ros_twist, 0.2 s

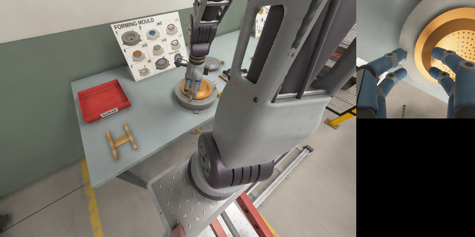R 612 -145 100, 1 0 -100, 60 -80 0, 40, tips 18 -23 147, 18 33 149, -18 30 148, -18 -23 146. Base. Camera 284 151 490, 48 -31 -82, -54 -84 0

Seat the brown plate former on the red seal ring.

twist: {linear: {x: 0.011, y: -0.010, z: 0.042}, angular: {x: 0.02, y: 0.03, z: 0.57}}
gripper: {position: 0.031}
thumb: {thumb_x: 0.000, thumb_y: 0.000, thumb_z: 0.000}
index: {index_x: 0.000, index_y: -0.033, index_z: -0.006}
middle: {middle_x: 0.000, middle_y: -0.018, middle_z: -0.004}
ring: {ring_x: 0.000, ring_y: 0.000, ring_z: 0.000}
cmd_vel: {linear: {x: 0.000, y: 0.000}, angular: {z: 0.00}}
